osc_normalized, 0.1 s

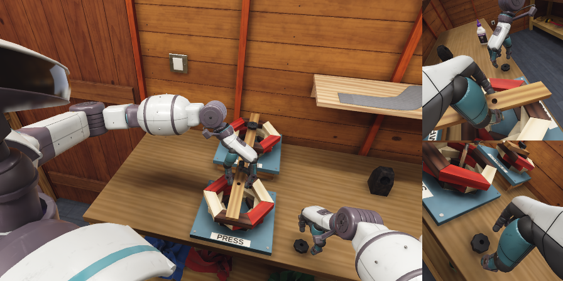R 621 -304 54, 0 0 -100, 65 76 0, 39, tips 22 17 153, 21 99 154, 8 54 93. L 599 -41 161, -26 -12 -96, -44 90 0, 21, tips 21 -28 153, 23 -83 155, 9 -56 79. Base. Camera 3 -376 839, 63 49 -60, 62 -78 1

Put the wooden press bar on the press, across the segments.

[0.000, 0.000, 0.000, 0.000, 0.000, 0.000, 0.34, 0.000, 0.000, 0.000, 0.000, 0.000, 0.000, 0.000, 0.000, 0.000, 0.003, -0.001, -0.003, -0.018, 0.029, 0.001, 0.90, 0.000, 0.000, 0.000, 0.000, 0.000, 0.000, 0.000, 0.000, 0.000, 0.000, 0.000, 0.000]
